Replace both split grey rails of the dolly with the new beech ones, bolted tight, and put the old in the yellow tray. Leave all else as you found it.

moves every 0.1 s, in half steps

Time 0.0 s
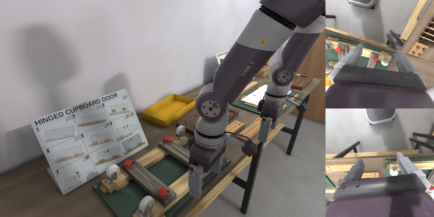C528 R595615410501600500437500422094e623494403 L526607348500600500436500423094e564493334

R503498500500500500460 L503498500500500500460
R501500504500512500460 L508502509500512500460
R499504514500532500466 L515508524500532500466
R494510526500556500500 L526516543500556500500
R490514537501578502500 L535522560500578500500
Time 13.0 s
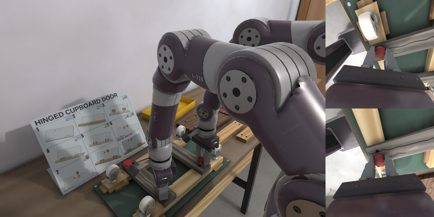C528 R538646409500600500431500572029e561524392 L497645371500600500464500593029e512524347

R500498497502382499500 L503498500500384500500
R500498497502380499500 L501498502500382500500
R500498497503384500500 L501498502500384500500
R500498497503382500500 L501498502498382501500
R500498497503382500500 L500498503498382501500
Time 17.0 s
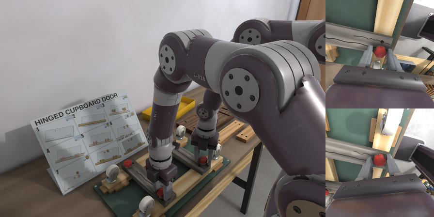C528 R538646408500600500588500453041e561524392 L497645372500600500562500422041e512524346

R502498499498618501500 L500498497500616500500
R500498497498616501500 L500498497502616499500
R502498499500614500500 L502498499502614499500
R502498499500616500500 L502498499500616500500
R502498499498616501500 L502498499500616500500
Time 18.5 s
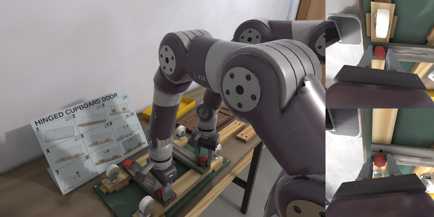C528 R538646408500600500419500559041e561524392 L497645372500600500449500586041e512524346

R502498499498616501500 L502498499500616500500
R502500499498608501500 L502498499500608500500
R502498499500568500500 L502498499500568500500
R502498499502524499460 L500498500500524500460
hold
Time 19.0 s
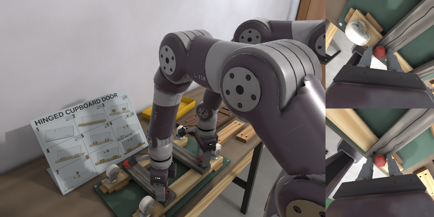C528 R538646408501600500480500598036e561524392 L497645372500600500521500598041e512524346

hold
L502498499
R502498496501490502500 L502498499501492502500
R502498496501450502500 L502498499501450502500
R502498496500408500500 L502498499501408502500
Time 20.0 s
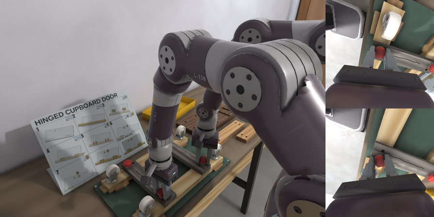C528 R538646409500600500401500515029e561524392 L498645371500600500415500553029e512524346

R500498497500382500500 L500498500498382501500
R500498497501382502500 L500498500500382500500
R500498497501382502500 L500498500501382502500
R497498497501382502500 L498498501500382500500
R497498497501382502500 L498498501500382500500
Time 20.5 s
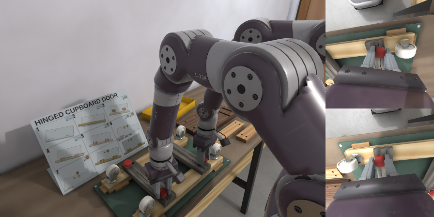C528 R538645409500600500441500419029e562524392 L498645371500600500414500449029e512524346

R497498497501382502500 L498498501501382502500
R497498497501382502500 L497498500501384502500
R499498496501382502500 L497498500500384500500
R498498494501384502500 L497498500498384501500
R498498494500384500500 L497498500498384501500
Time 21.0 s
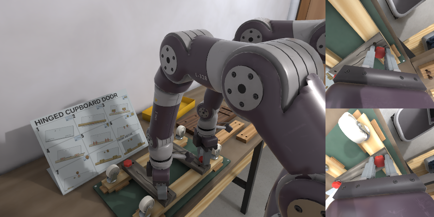C528 R538645409500600500545500411029e562524392 L498644372501600500505500400029e513524346

R498498494500384500500 L497498500498382501500
R498498494501384502500 L497498497500382503500
R499498493501382502500 L497498497498382501500
R499498493501382502500 L497498497498384501500
R499498493501380502500 L497498497498382501500
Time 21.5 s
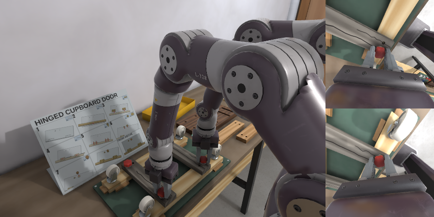C528 R538645409500600499600500498029e562524392 L498644372500600500591500459029e513524346

R499498493501382502500 L499498496498382501500
R499498493501390502500 L499498496498390501500
R500498494501430502500 L499498496498432501500
R500498494501474502500 L499498496498476501500
hold
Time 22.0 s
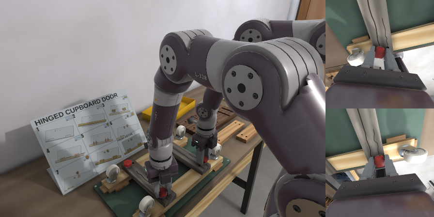C528 R538645409501600500575500566029e562524392 L498644372500600501595500531029e513524345

hold
R500498494501498502512 L500498497499500498512
hold
hold
L500498497
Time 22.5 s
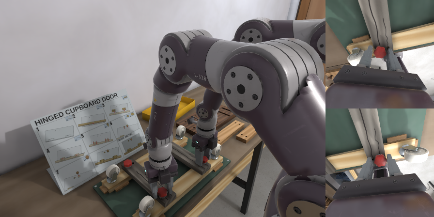C528 R538645408500600500574500567041e562524391 L497644371501600500595499532041e512524345

R502500499500508500500 L502498499498508501500
R502500499500550500500 L502498499498548501500
R502498499498592501500 L502498499500592500500
R502498499498610501500 L502498499502612499500
R502498499500616500500 L502498499502618499500
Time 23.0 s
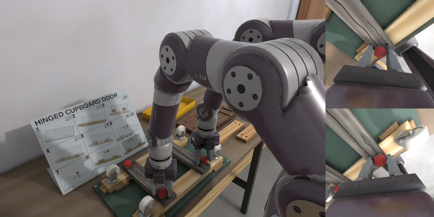C528 R538645408500600500599500515041e562524392 L497644372500600500597500475041e513524346

R502498499500616500500 L500498497500614500500
R502498499500616500500 L500498497500614500500
R502498499498614501500 L502498499500616500500
R500498497498614501500 L502500499500616500500
R502498499500616500500 L502500499500616500500
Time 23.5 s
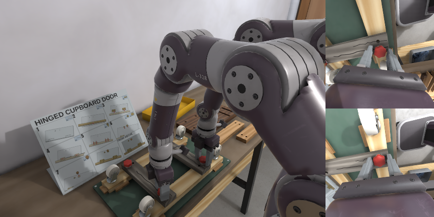C528 R538645408500600500560500420041e562524392 L497644372500600500523500403041e513524346

R502498499500616500500 L502498499502616499500
R502498499498616501500 L502498499500614500500
R502498499498616501500 L502498499500614500500
R502498499498616501500 L502498499500616500500
R500498497500614500500 L502498499500616500500
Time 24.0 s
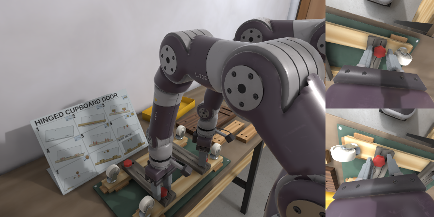C528 R538645408499600500456500410041e562524392 L497644372500600500424500434041e513524346

R500498497500616500500 L502498499500616500500
R502498499498614501500 L500498497500614500500
R500498500498616501500 L500498497500616500500
R500498500498616501500 L502498499500616500500
R502500499498616501500 L502498499500616500500
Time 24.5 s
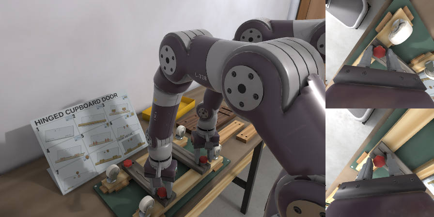C528 R538645408500600500400500497041e562524392 L497644372500600500407500537041e513524345

R503500497500616500500 L502498499500616500500
R502498499500618500500 L502498499500618500500
R502498499500614500500 L502500499501614502500
R502498499498614501500 L502500499501614502500
R502498499498608501500e503502500 L502498499500608500500e495498507
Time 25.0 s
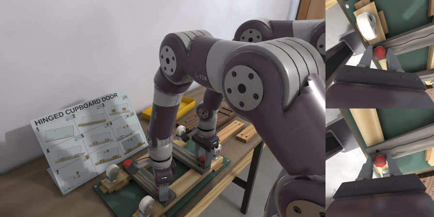C528 R538645408500600500452500588041e562524392 L497644372500600500491500600041e513524345

R502498499500566500500 L502498499500566500500
R502498499500524500460 L502498499500524500460
hold
R502498496
hold
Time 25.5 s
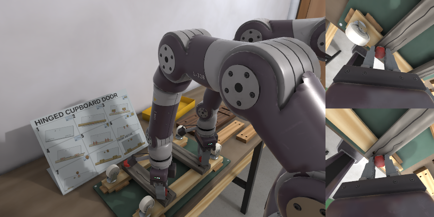C528 R538645409500600499480501598029e562524392 L497644372501600500520500598029e512524346

R502498496501492502500 L502498499501492502500
R502498496503450500500 L502496499501452502500
R502498496502406499500 L502496499500408500500
R500498497502386499500 L500498500500386500500
R500498497500384500500 L500498500500384500500
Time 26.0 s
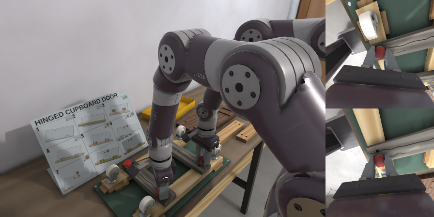C528 R538645409500600500430500571029e562524392 L497644371501600500464500593029e512524346

R500498497501384502500 L500496500498386501500
R500498497501382502500 L500496500498384501500
R500498497501382502500 L500496500500382503500
R500498497501384502500 L500496500498384501500
R500498497501380502500 L500496500500382500500
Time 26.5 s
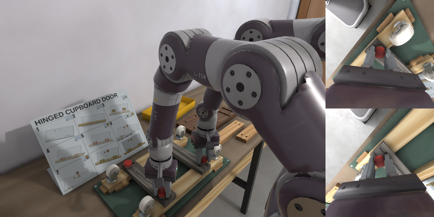C528 R538645408501600500404501472029e562524391 L498644371500600500401500512029e512524346

R499498498501382502500 L500496500500384500500
R497498497501384502500 L500496500500384500500
R497498497501382502500 L498496501500382500500
R497498497501382502500 L498496501500384500500
R497498497501384502500 L497496500500384500500
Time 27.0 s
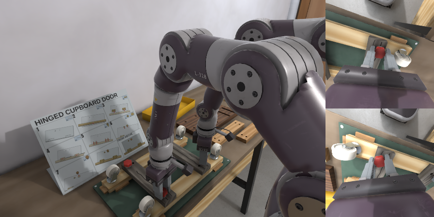C528 R538645409501600500481500402029e562524391 L498644371500600500444500417029e512524346

R497498497501384502500 L497496500500384500500
R498498494501384502500 L497496500498386501500
R498498494500380500500 L497496500498384501500
R498498494500382500500 L499496498500384500500
R498498494500384500500 L499496498500384500500
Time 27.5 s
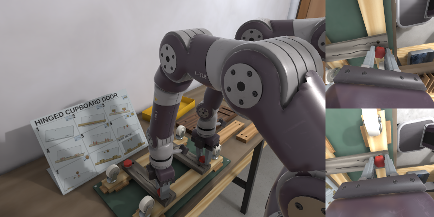C528 R538645409501600500578500437029e562524392 L498644372500600500547500412029e512524346

R499498493500382500500 L497496497498382501500
R499498493500382500500 L497496497498384501500
R499498493500382500500 L497496497498384501500
R499498493500380500500 L499496496500382500500
R499498493500388500500 L499496496500390500500
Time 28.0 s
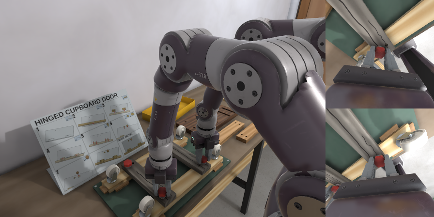C528 R538645409500600500592500540029e562524392 L498644372500600500600500501029e512524346

R500498494500430500500 L500496497498432501500
R502498493500474500500 L500496497500476500500
hold
hold
R502498493500500500500
hold
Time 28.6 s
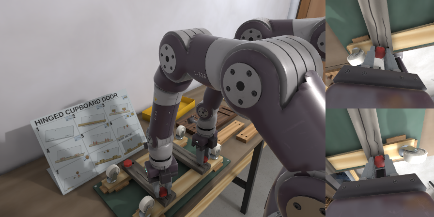C528 R538645409500600500575500566029e562524392 L498644372500600500595500532029e513524346

R502498493500500500512 L500496497500502500512
hold
hold
hold
R500498500500526500500 L502500499499526498500
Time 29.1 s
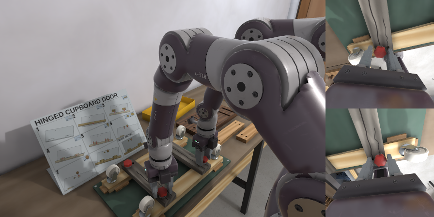C528 R538645408500600500576500565041e562524391 L497644372500600500596500529041e512523346

R500498500500572500500 L502500499500572500500
R500498500500604500500 L500498497500604500500
R502498499500614500500 L502498496500614500500
R502498499500618500500 L502498499500616500500
R502498499500616500500 L502498499500616500500
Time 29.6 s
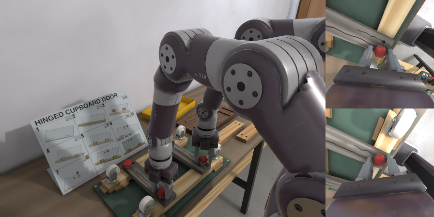C528 R538645408500600500596500472041e562524391 L497644372500600500577500437041e513524346

R502498499500616500500 L502498499500616500500
R502498499500616500500 L502498499500616500500
R500498497498616501500 L502498499500616500500
R500498497498614501500 L502498499500616500500
R502498499500616500500 L502498499500618500500
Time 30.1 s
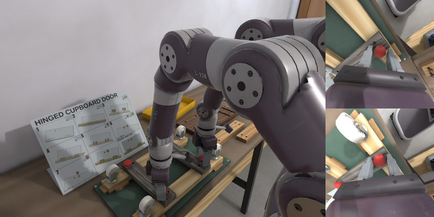C528 R538645408500600499520500402041e562524392 L497644372500600500479500402041e513524346

R502498499500616500500 L502498499500616500500
R502498499500616500500 L500500497500616500500
R502498499500618500500 L500500497500616500500
R502498499498616501500 L502498499500616500500
R502498499498614501500 L502498499500616500500
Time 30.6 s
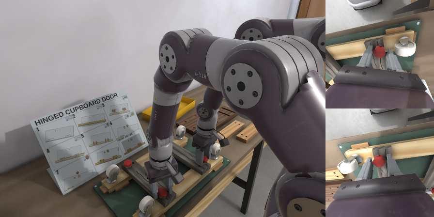C528 R538645408500600500422500437041e562524391 L497644371500600500404500473041e513524346

R502498499500616500500 L502498499500614500500
R502500499500616500500 L502498499500616500500
R502500499498616501500 L502498499500616500500
R502498499498618501500 L502498499500616500500
R502498499500616500500 L502498499500616500500
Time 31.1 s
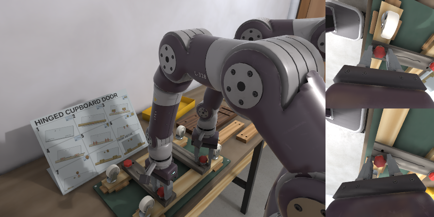C528 R538645408500600500408500540041e562524392 L497644372500600500431500573041e512524346

R500498497500614500500 L502498499500616500500
R500498497500616500500 L502498499500616500500
R502498499500618500500 L502498499501618502500
R502498499501590502500 L502498499501590502500
R502498499501542502500 L502498499500542500500
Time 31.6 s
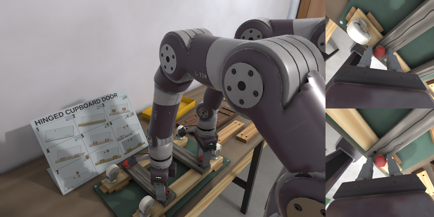C528 R538645408500600500478500598041e562524391 L498644372500600500519500598041e513524346

R502498499500510500460 L500498497500510500460
hold
hold
hold
R502498496500474500500 L502498499500474500500
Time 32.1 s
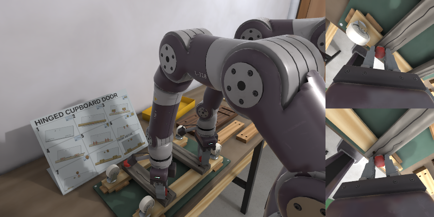C528 R538645409500600500478500597029e562524392 L497644372500600500518500598029e513524346

R502498496500428500500 L502498499500428500500
R502498496500394500500 L502498499501396502500
R502498496501382502500 L502498499501384502500
R500498497501382502500 L502498499500384500500
R500498497500382500500 L500498500500384500500
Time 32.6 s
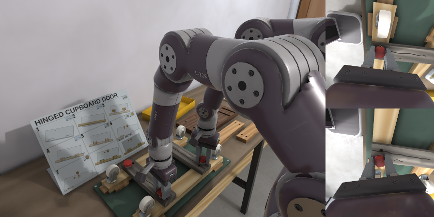C528 R538645409500600500407500536029e562524392 L497644371500600500428500569029e513524345

R500498497500382500500 L500498500500382500500
R500498497501384502500 L500498500498384501500
R500498497501382502500 L500498500498384501500
R500498497501382502500 L500498500500386500500
R497498497501380502500 L498498501500384500500
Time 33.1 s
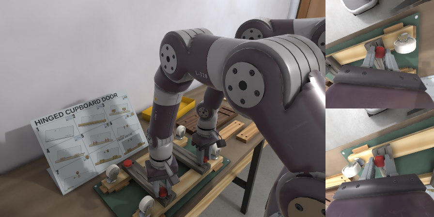C528 R538645409500600500425500434029e562524392 L498644371500600500405500468029e513524345

R497498497501384502500 L498498501500386500500
R497498497501382502500 L498498501500384500500
R497498497501382502500 L498498501500384500500
R497498497501384502500 L497498500498386501500
R498498494501382502500 L497498500498384501500
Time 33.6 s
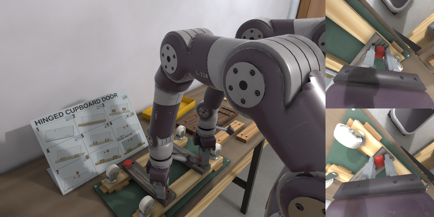C528 R538645409500600500524500403029e562524392 L498644371500600500484500401029e513524346

R498498494501380502500 L497498500500382503500
R498498494500382500500 L497498500500384503500
R498498494500382500500 L496498498498384501500
R498498494501384502500 L497498497498386501500
R499498493501384502500 L497498497498386501500
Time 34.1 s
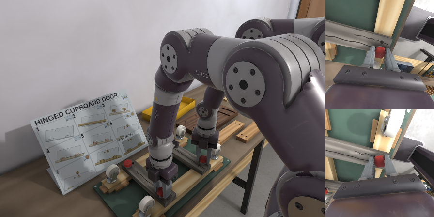C528 R538645409500600500597500476029e562524392 L498644372500600500581500441029e513524345

R499498493501380502500 L497498497498384501500
R500498494501382502500 L497498497498386501500
R500498494500382500500 L499498496498384501500
R500496494499408498500 L500496497498408501500
R500490494500454500500 L500492497500456500500
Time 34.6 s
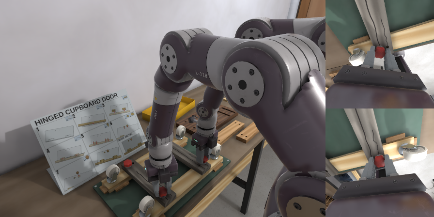C528 R538644409500600500576500565029e562524391 L497643372500600500595500530029e513524345

R500490494 L500490497
R500494494500498500500
L500496497500500500500
hold
hold
